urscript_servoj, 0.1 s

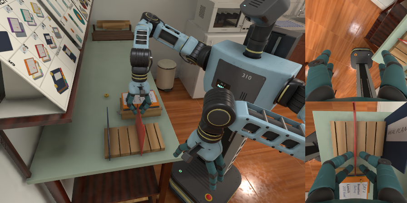R joints -47 121 53 116 -72 72 -101, 449 -225 939, 13 12 -98, 86 -50 5, 13, tips 19 -14 131, 19 15 131, -19 15 131, -19 -14 131. L joints 99 30 -82 87 -83 103 -32, 500 114 982, 0 0 -100, 0 -100 0, 112, tips 19 66 131, 19 -66 131, -19 -66 131, -19 66 131. Torso joints 602. Base. Camera 816 231 1449, -55 -56 -62, -74 67 6
servoj([-0.8119, 2.1064, 0.9165, 2.0282, -1.2525, 1.2614, -1.7701]) # right
rq_move(226) # right
set_thumb([0.019, -0.014, 0.131]) # right
set_index([0.019, 0.015, 0.131]) # right
set_middle([-0.019, 0.015, 0.131]) # right
set_ring([-0.019, -0.014, 0.131]) # right
servoj([1.7213, 0.5292, -1.4256, 1.5197, -1.4512, 1.7975, -0.5577]) # left
rq_move(0) # left
set_thumb([0.019, 0.066, 0.131]) # left
set_index([0.019, -0.066, 0.131]) # left
set_middle([-0.019, -0.066, 0.131]) # left
set_ring([-0.019, 0.066, 0.131]) # left
set_torso([0.602])
set_base([0.000, 0.000, 0.0000])

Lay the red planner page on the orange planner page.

servoj([-0.8213, 2.0999, 0.9053, 2.0382, -1.2708, 1.2395, -1.7641]) # right
set_thumb([0.019, -0.015, 0.130]) # right
set_ring([-0.019, -0.015, 0.131]) # right
servoj([1.7209, 0.5293, -1.4256, 1.5189, -1.4511, 1.7972, -0.5586]) # left
set_base([0.000, 0.000, 0.0003])
